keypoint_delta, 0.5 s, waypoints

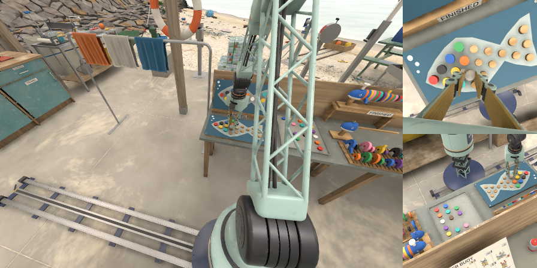R 228 703 752, 1 100 -1, 73 -1 -69, 30. Base. Camera 772, 0 73 68, 100 0 0

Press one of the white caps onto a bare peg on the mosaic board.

R501510500519499481478500520
